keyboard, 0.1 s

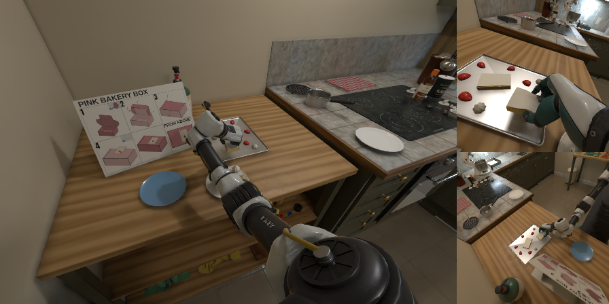R 22 516 706, -8 91 41, 94 -7 33, 25, tips 15 20 124, 15 76 126, 6 43 73, -10 40 65, -21 39 58. Base. Head -45 37. Camera 1446, 2 64 77, 100 -3 0

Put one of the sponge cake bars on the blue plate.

> a18 r3 s12 q4 x2
